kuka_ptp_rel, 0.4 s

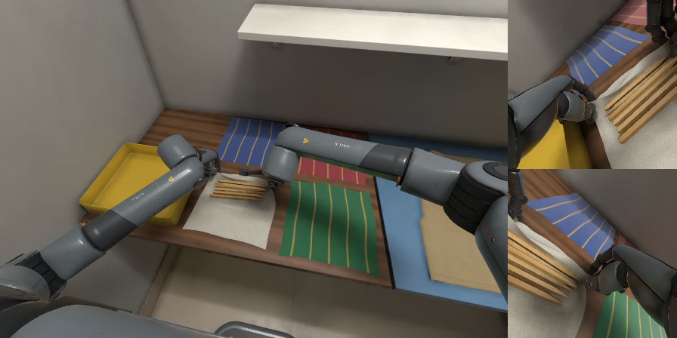R joints 69 30 -80 83 -138 65 -103, 562 40 32, -5 -1 -100, 100 3 -5, 0, tips 20 49 121, 25 64 123, 6 46 124, -14 43 56. L joints 9 44 -28 110 24 -65 36, 552 246 30, -6 -1 -100, -100 8 5, 0, tips 19 -58 118, 26 -71 124, 6 -37 119, -14 -42 56. Torso joints 678. Base. Head 11 50. Camera 125 15 628, 62 13 -77, 20 -98 0

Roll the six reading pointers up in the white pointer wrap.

R: PTP_REL {A1 0.53, A2 1.29, A3 -0.56, A4 4.00, A5 -3.31, A6 1.32, A7 3.69}
L: PTP_REL {A1 -3.01, A2 0.52, A3 1.39, A4 3.01, A5 -2.67, A6 2.00, A7 1.29}
